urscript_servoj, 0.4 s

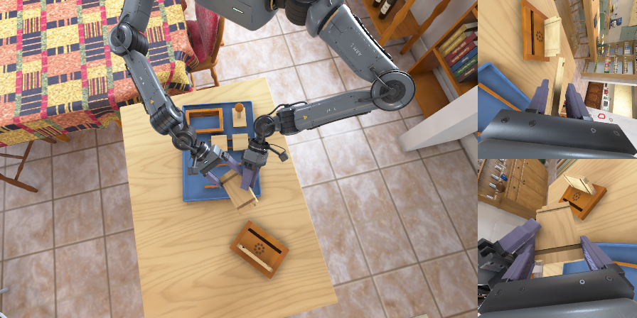R joints 65 -4 -84 62 -33 3 -79, 507 289 189, 6 84 -55, 68 -43 -59, 85. L joints 76 75 -120 127 20 -63 -20, 497 358 200, 83 22 -52, 56 -20 80, 34. Torso joints 725. Base. Camera 672 434 1079, -26 -16 -95, -53 85 0
servoj([1.1335, -0.0676, -1.4732, 1.0808, -0.5804, 0.0593, -1.3764]) # right
rq_move(25) # right
servoj([1.3212, 1.3141, -2.0872, 2.2214, 0.3464, -1.0970, -0.3484]) # left
rq_move(163) # left
set_torso([0.725])
set_base([0.000, 0.000, 0.0000])

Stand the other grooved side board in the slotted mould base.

servoj([1.1326, -0.0668, -1.4727, 1.0820, -0.5783, 0.0596, -1.3774]) # right
rq_move(52) # right
servoj([1.3208, 1.3158, -2.0840, 2.2155, 0.3373, -1.0828, -0.3447]) # left
rq_move(255) # left
set_base([0.000, 0.000, 0.0001])
